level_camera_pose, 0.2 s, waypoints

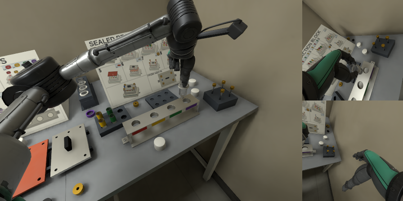R 326 84 233, 0 100 1, 32 0 95, 96, tips 15 -12 123, 21 106 124, 4 106 125, -13 107 122, -28 104 102. L 90 238 379, 0 100 0, -20 0 -98, 20, tips 15 -29 124, 24 -64 125, 6 -65 125, -10 -43 56, -22 -42 51. Base. Head 24 27. Camera 390, -6 64 77, 100 10 0
R581521308500600501532500595096t500500500i500500500m500500500r500500500l500500500 L523559345500600500480500402020t500500500i500500500m500500500r500500500l500500500 B500500500 E500500

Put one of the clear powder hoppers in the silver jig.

L526562344500600500475500403005t501483495i499508498m499510496l501500500
